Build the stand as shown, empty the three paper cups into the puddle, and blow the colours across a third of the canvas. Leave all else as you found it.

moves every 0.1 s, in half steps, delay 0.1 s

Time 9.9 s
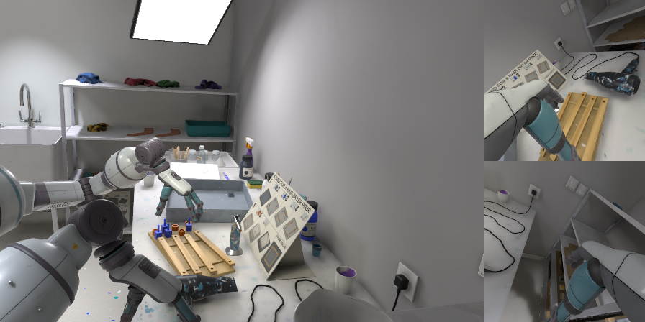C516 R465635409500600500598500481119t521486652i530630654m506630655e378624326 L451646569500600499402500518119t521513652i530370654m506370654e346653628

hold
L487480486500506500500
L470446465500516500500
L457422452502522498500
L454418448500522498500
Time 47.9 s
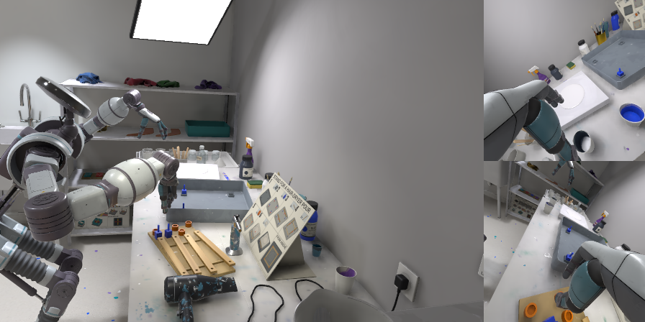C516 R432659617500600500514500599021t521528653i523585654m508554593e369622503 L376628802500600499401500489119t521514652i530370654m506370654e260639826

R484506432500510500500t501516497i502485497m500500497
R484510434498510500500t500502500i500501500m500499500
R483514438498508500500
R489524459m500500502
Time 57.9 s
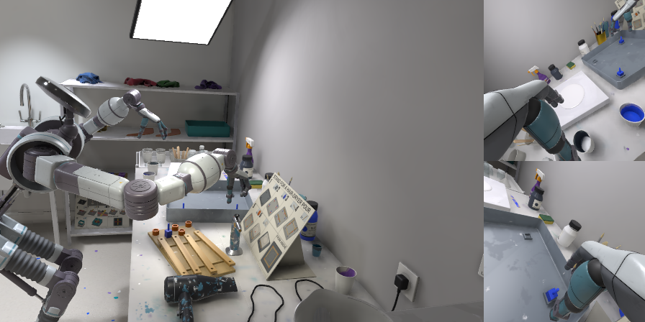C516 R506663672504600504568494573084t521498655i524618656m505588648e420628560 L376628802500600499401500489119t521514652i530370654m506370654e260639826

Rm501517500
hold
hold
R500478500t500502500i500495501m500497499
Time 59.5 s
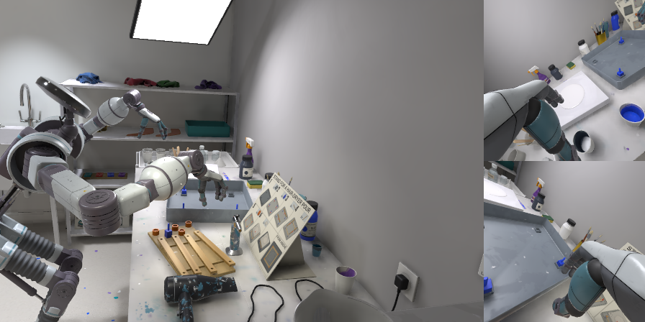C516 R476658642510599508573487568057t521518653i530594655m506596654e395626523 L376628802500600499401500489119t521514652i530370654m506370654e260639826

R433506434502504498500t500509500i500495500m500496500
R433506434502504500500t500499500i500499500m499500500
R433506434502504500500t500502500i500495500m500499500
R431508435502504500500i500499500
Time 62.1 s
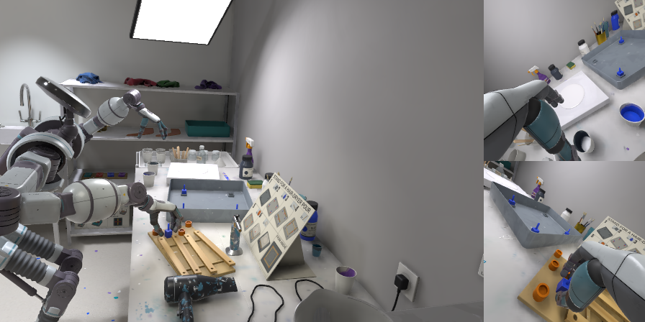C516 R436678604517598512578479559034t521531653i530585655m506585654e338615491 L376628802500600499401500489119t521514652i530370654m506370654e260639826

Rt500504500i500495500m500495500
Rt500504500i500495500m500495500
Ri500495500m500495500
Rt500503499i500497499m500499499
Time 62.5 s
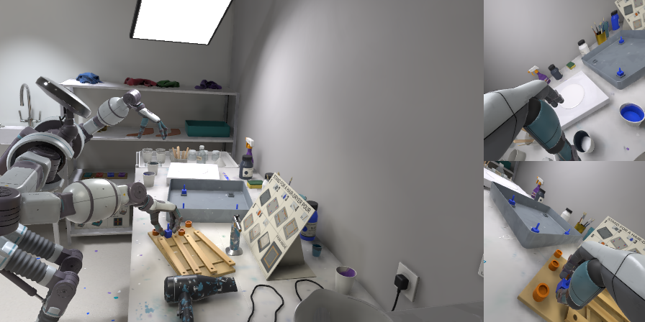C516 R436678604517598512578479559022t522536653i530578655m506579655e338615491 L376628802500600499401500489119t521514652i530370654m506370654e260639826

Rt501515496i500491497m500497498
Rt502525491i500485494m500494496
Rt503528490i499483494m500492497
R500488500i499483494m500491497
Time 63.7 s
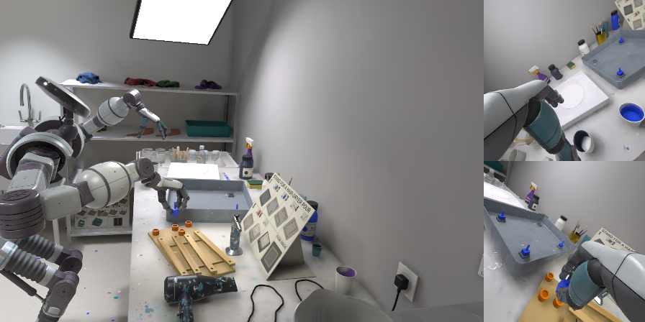C516 R443658620517598512581479554019t522538653i530577654m506577654e363621500 L376628802500600500401500489119t521514652i530370654m506370654e260639826

R545500597500512498500t502526491i499483494m500492497e624526574
R545498597500512498500t503527491i499482494e616524578
R545502597500512498500e610524585
R545502597500510498500e603522593
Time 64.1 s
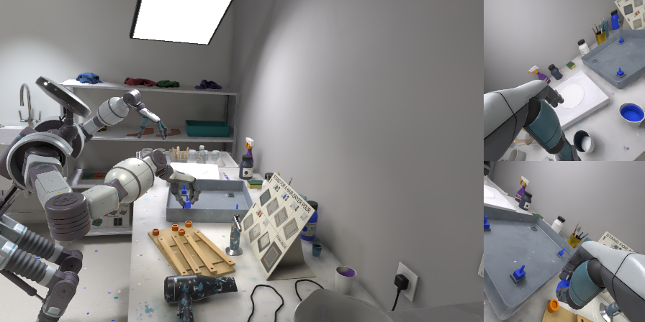C516 R452658638518598510585479548018t522538653i529577654m506577654e382625512 L376628802500600500401500489119t521514652i530370654m506370654e260638826

R545502597500510500500e595520594
R545500597500512500500e588516598
R545498597500512498500e581512602
R545502597500512498500e573510603
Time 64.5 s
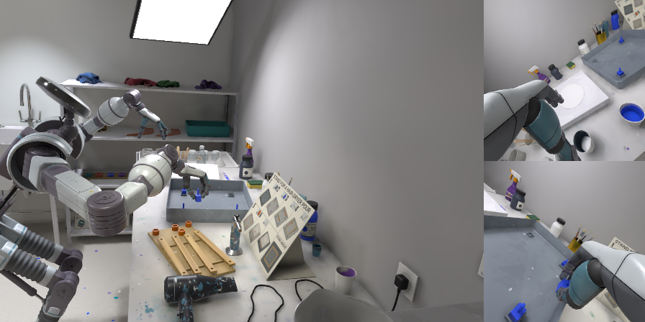C516 R462658659518598508589480540018t522538653i529577654m506577654e403629532 L376628802500600500401500489119t521514652i530370654m506370654e260638826

R545502597500510498500e564508603
R545500597500510498500e557508605
R544500595500512498500e551504606
R544502595502512498500e545502607
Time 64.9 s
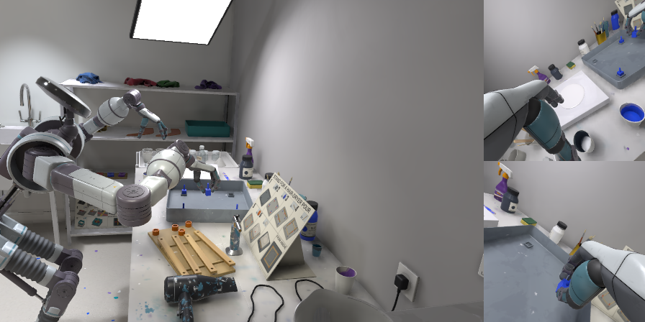C516 R473658682519598506593480532018t522538653i529577654m506577654e420631561 L376628802500600500401500489119t521514652i530370654m506370654e260638826

R546502595500510498500e539500606
R547502596500510498500e533498610
R547500596502512498500e527496611
R547502596502512498500e521496610
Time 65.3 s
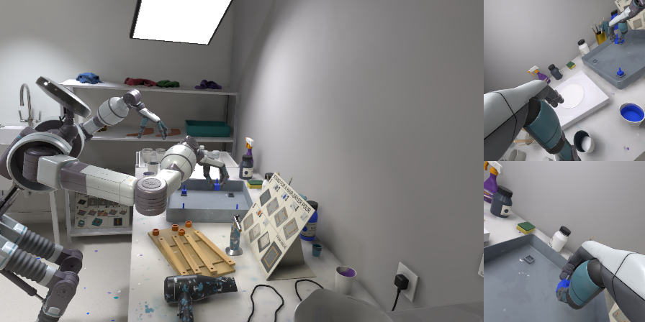C516 R481658700519598505595480525018t522538653i529577654m506577654e426630579 L376628802500600500401500489119t521514652i530370654m506370654e260638826

R546502595500510498500e515496611
R544506595500512498500e509496612
R546512593500514498500e504498618
R542532583502512498500e499506600
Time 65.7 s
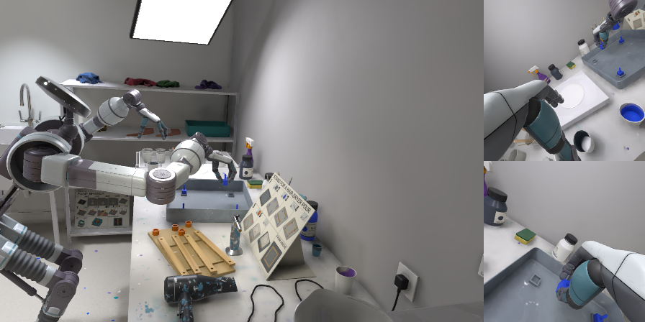C516 R492659724520598503597480515018t522538653i529577654m506577654e430629610 L376628802500600500401500489119t521514652i530370654m506370654e260638826

R532562565t502527490i500482493e495522573
R523578540e493536542
R512572516e495534515
R504550501
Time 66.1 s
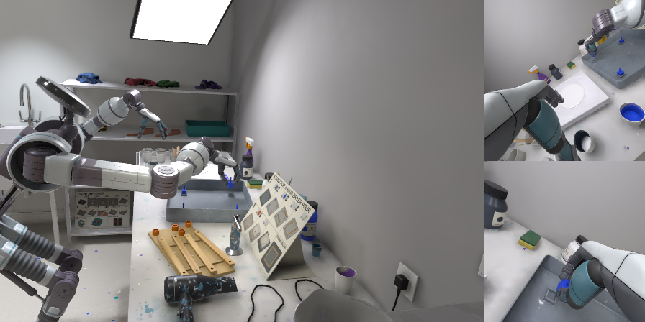C516 R498671736520598502597480511018t521538653i530576654m506577654e428635621 L376628802500600500401500489119t521514652i530370654m506370654e260639826

R501524496500500498500t501524492i500484495m501493498
Rt501518494i500488496m501495498
hold
hold
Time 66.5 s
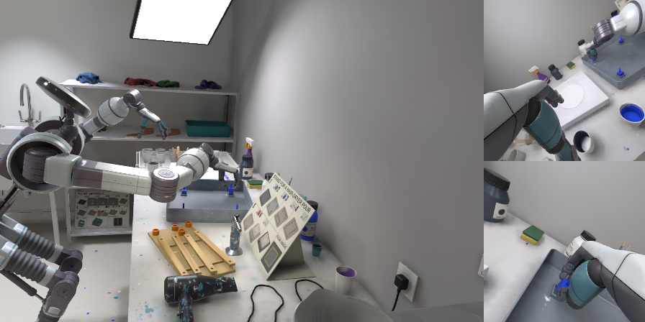C516 R498675736521598502597479511018t521538653i530577654m506577654e428636621 L376628802500600499401500489119t521514652i530370654m506370654e260639826

R502504502500498500500m500495498
R503506504496494501500
R501508504494494501500
R500510502
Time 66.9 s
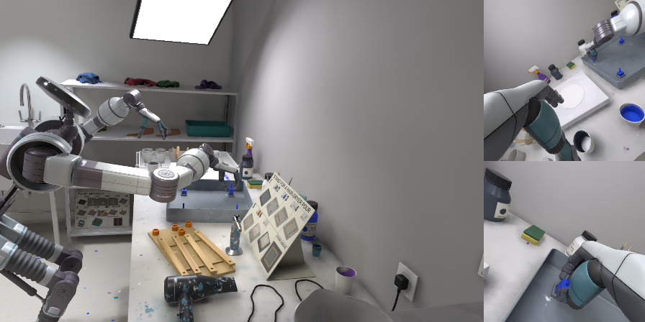C516 R499676736521598501597479513019t521538653i530576654m506577654e428636621 L376628802500600499401500489119t521514652i530370654m506370654e260639826

R500512500
R500512500
R500512500t501520494i499486496m500494498
R500516500t502523493i499484495m500493498
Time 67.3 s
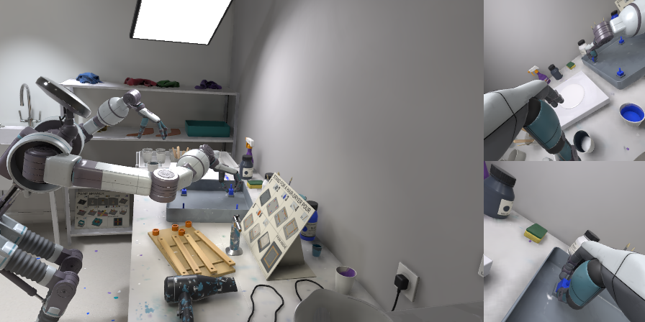C516 R499678736521598500597480515019t521538652i530577654m506578654e428637622 L376628802500600499401500489119t521514652i530370654m506370654e260639826

R500516500t502527491i499481493m500491497
Rt502525492i499483494m501492497
Rt502519494i499486495m501494498
R500504500t502522492i499484494m501493497
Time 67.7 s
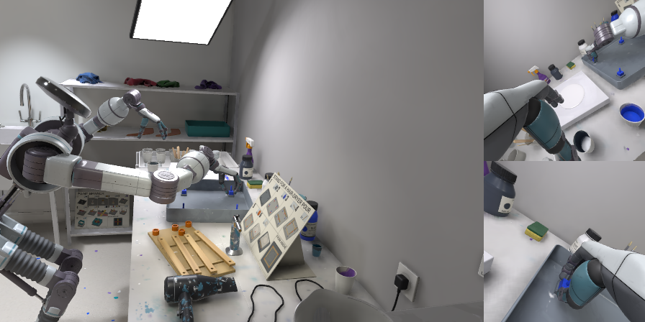C516 R499680736520598500597480515018t521539653i530577654m506578654e428638622 L376628802500600499401500489119t521514652i530370654m506370654e260639826

Rt503525492i499482494m500492497
Rt502522493i499485495m500493497
Rt501508498i500494498m500497499
Rt500499500i501500500m501500500
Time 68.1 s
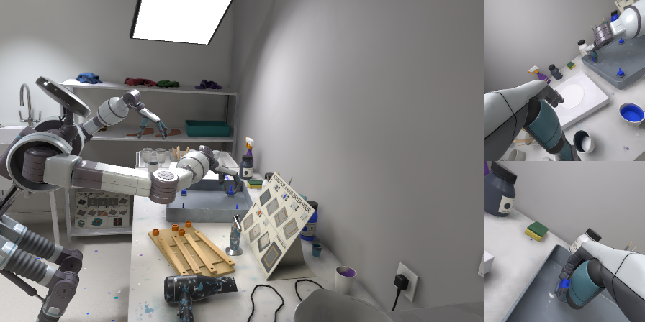C516 R499680736520598500597480515018t521539653i530577654m506578654e428638622 L376628802500600499401500489119t521514652i530370654m506370654e260639826

Ri500501500m500501500
Rt500499500i500501500m500501500
Ri500501500m500501500
Rt500498500i500502500m500503500
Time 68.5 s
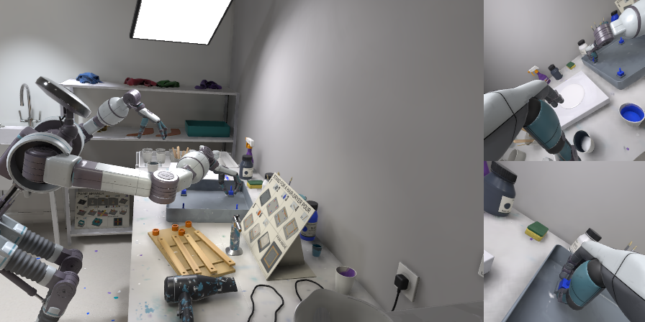C516 R499681737520598500597480515023t521536653i530579655m506580654e428638622 L376628802500600499401500489119t521514652i530370654m506370654e260639826

Rt500496500i500504500m500505500
Rt500495500m500504500
Ri500502500m500502500
R500496500t500499500
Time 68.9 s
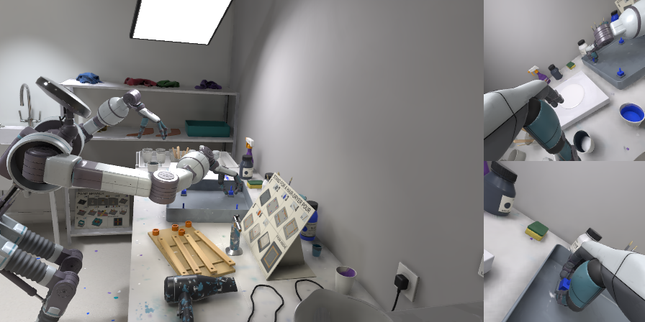C516 R499681736520598500597480515031t521532653i530583655m506584654e428638622 L376628802500600499401500489119t521514652i530370654m506370654e260639826

R500476500
R500450498i500501500e504472497
R494426483e507462482
R490414463e508458461
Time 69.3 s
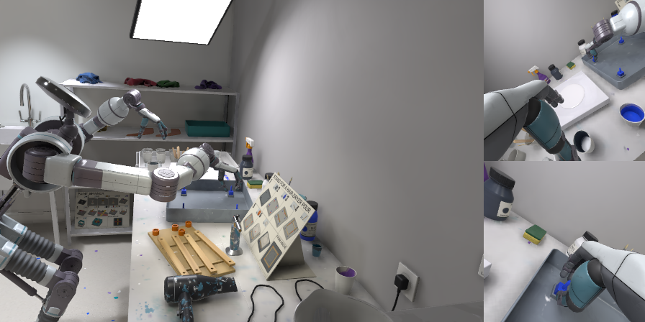C516 R499674736521598500597480515031t521532653i530583655m506584654e428636621 L376628802500600499401500489119t521514652i530370654m506370654e260639826

R480434435498496502500e508470431
R473462412499494504500e504488403
R470488396499494506500t500500501e499502388
R470496394499494506500e493504387
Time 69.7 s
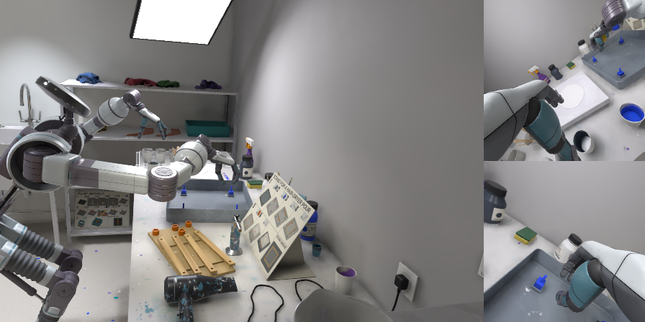C516 R494662721520598500597481518031t521532653i530584655m506584654e430630608 L376628802500600499401500489119t521514652i530370654m506370654e260639826

R468500394499494506500e487504388
R468500394499494506500e481504390
R468504394499494506500e477502390
R468504394499494504500
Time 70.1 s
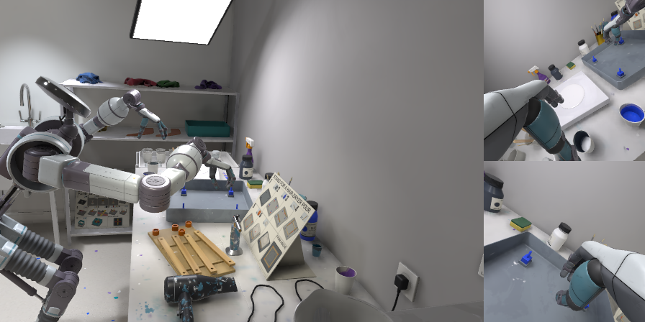C516 R487661698517599501596484522031t521532654i530584655m506584654e427631583 L376628802500600499401500489119t521514652i530370654m506370654e260639826

R469502392497494505500
R471500392497494507500
R474500393499494506500e454494395
R474504393499494506500e448490397
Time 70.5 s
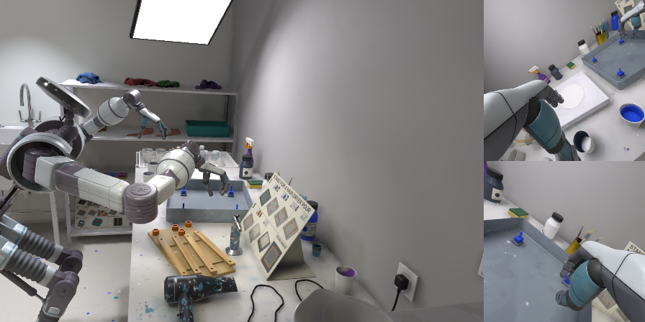C516 R480661676514599501595486526031t521532654i530584655m506584654e420632560 L376628802500600499401500489119t521514652i530370654m506370654e260639826

R477502390499494506500e442490400
R481502390499494506500e436492401
R483500391499494504500e433490406
R485500391499494504500e431488412
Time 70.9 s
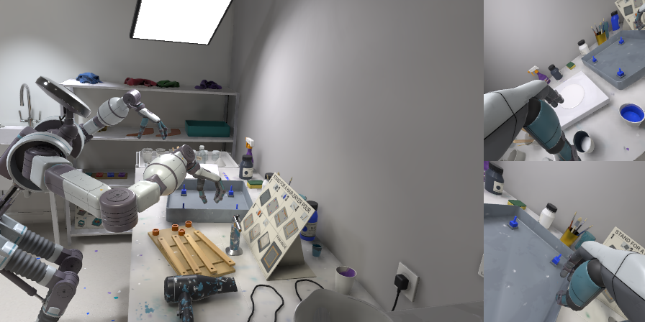C516 R475662652511599501595489531031t521532654i530584655m506584654e407630538 L376628802500600499401500489119t521514652i530370654m506370654e260639826

R487502390499494506500e428486419
R491500389499494506500e424484422
R494500391499494504500e424482428
R495500391499494504500
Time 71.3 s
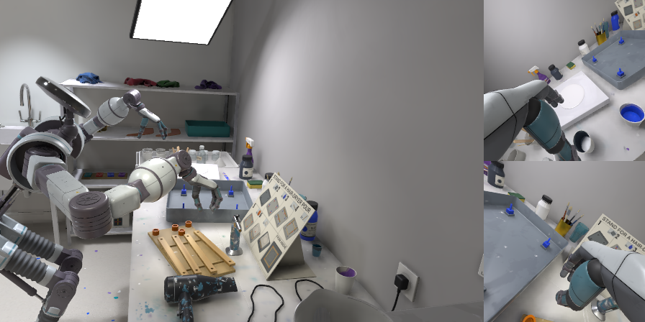C516 R472662626507600501593493536031t521532654i530584655m506584654e387626516 L376628802500600499401500489119t521514652i530370654m506370654e260639826

R497498390499496504500
R499500390499496504500
R499500390499494504500
R499500390499494506500
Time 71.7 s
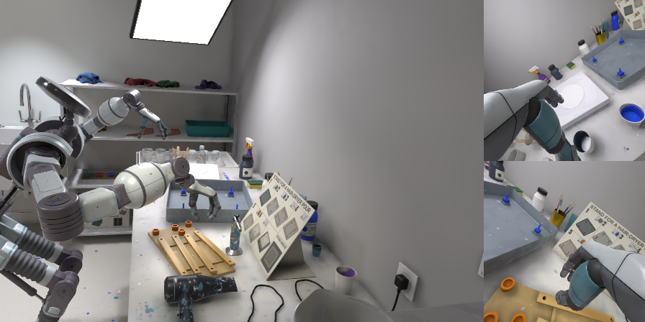C516 R471662602505600501592496540031t521532654i530584655m506584654e371623504 L376628802500600499401500489119t521514652i530370654m506370654e260639826

R499500390499494506500
R500504392499494504500
R500524402501494504500
R499548416
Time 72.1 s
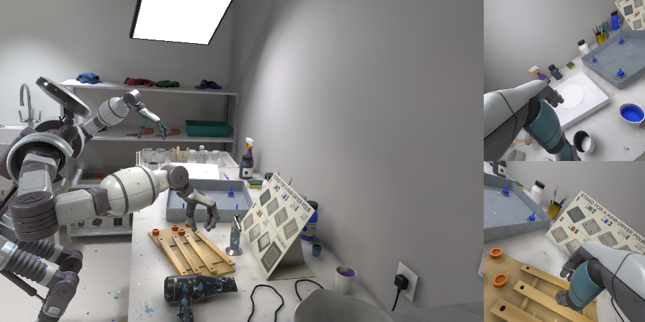C516 R471663579501600501590499544031t521532654i530584655m506584654e357620497 L376628802500600499401500489119t521514652i530370654m506370654e260639826

R499562447498498502500
R501558477
R502538498
hold
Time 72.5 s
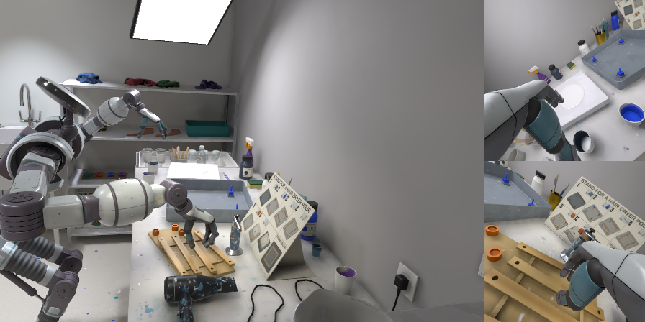C516 R471675572500600500589500545031t521532654i530584655m506584654e354620496 L376628802500600499401500489119t521514652i530370654m506370654e260639826

hold
hold
R500510500
R500520500
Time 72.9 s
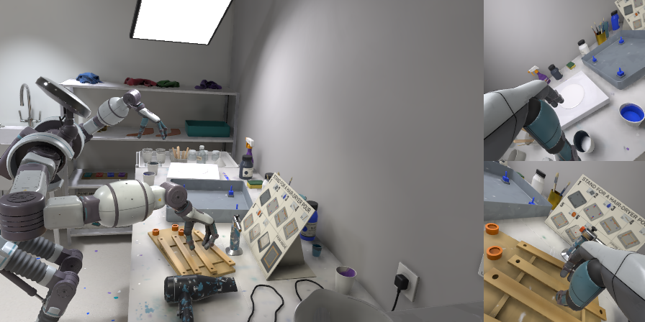C516 R471675572500600500589500545031t521532654i530584655m506584654e354620496 L376628802500600499401500489119t521514652i530370654m506370654e260639826

R500524500
R500522500
R498516500
hold
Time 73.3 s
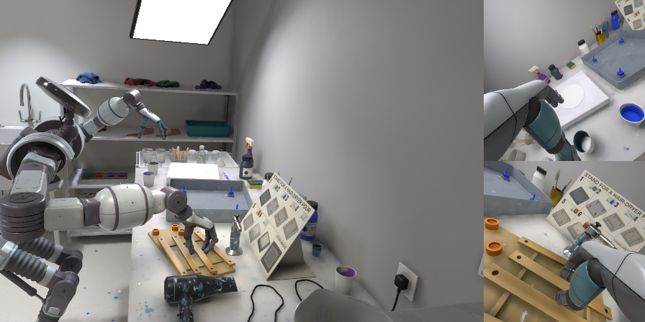C516 R471680572500600500589500545031t521532654i530584655m506584654e354620496 L376628802500600499401500489119t521514652i530370654m506370654e260639826

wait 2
Rt500505500i500496500m500497500
Rt500506500i500495500m500495500
Rt500506500i500494500
Rt500506500i500494500m500495500
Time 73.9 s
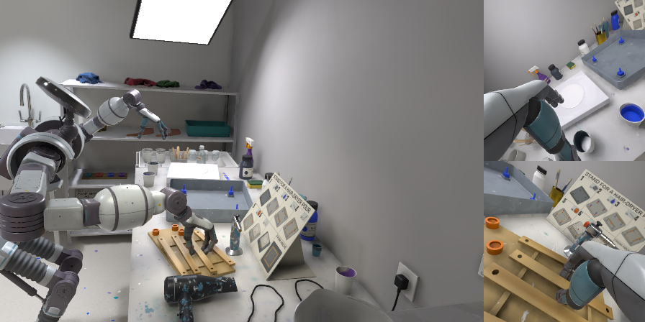C516 R471680572500600500589500545023t521537654i530580655m506581654e354620496 L376628802500600499401500489119t521514652i530370654m506370654e260639826

Rt500501500i500499500m500495500
Rt501508497i500495498m500498499
Rt503523492i499487495m500495497
Rt504535486i499479492m500491495
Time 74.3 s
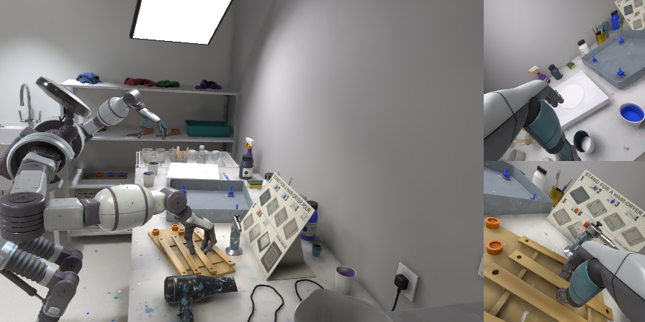C516 R471680572500600500589500545021t521537654i530578655m506578655e354620496 L376628802500600499401500489119t521514652i530370654m506370654e260639826

R500486500t504537485i499476491m500488495
R500462500t504535486
R497438515
R490426541500502500500
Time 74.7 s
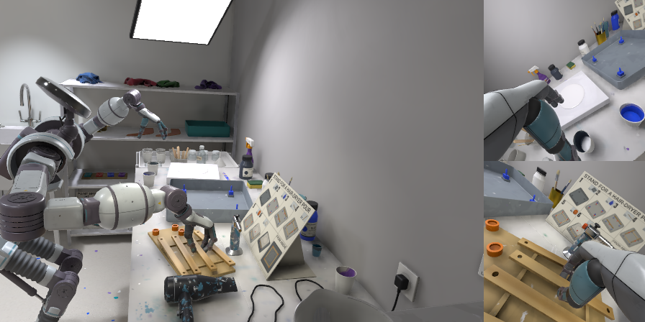C516 R471675572500600500589500545018t521540653i529578654m505578654e354619496 L376628802500600499401500489119t521514652i530370654m506370654e260639826

R484438569500504500500
R478464590498508500500e540504514
R475486603498510500500e550508522
R474490608500508500500e554508525
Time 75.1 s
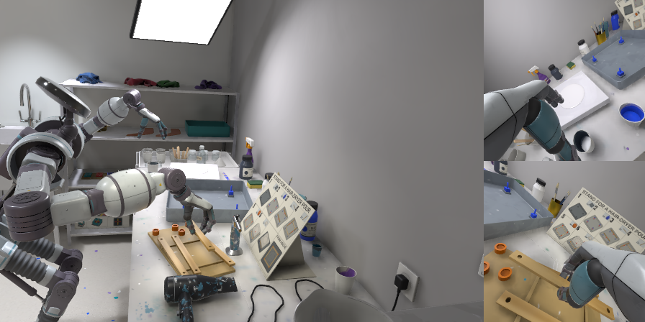C516 R467665585500600500591500542018t521540653i529578654m505578654e359620498 L376628802500600500401500489119t521514652i530370654m506370654e260639826

R472494608500508500500
R474492608500508500500
R474494608500508500500
R473492606500508500500
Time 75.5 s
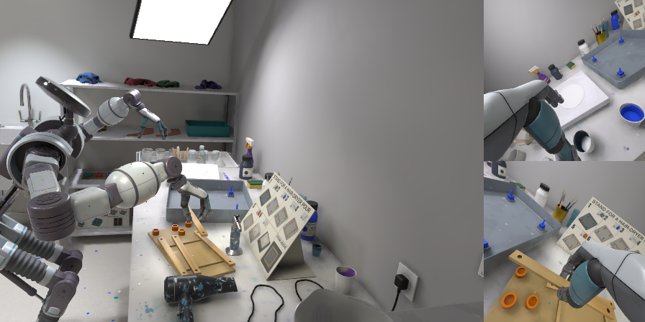C516 R461663611501600500594500535018t521540653i529578654m505578654e376624507 L376628802500600500401500489119t521514652i530370654m506370654e260639826

R471492606500508500500e577508557
R472492608500508502500e581506565
R472492608500508500500e583508573
R472492608500508500500e582510579
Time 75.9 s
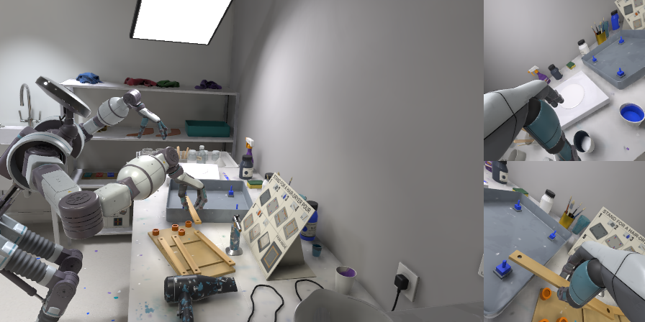C516 R455661634500600500596500529018t521540653i529578654m505578654e393626521 L376628802500600500401500489119t521514652i530370654m506370654e260639826

R473492606500508500500e580508588
R474492608500506500500e577504592
R474492608500506500500e574502601
R472492608500508500500e570502610
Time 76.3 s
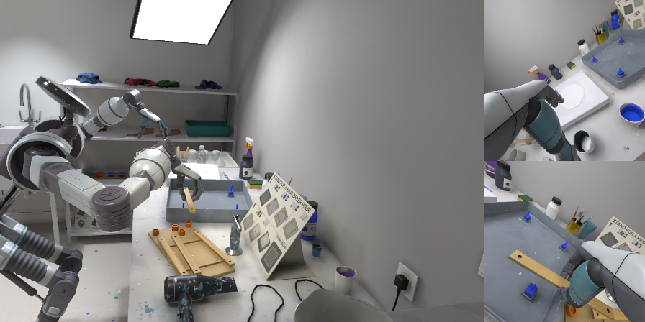C516 R449659657501600500597499523018t521540653i529578654m505578654e410627541 L376628802500600500401500489119t521514652i530370654m506370654e260639826

R473492606500508500500e564500609
R473492606500508500500e557496617
R471492606500508500500e552496620
R472490608500508500500e544492624
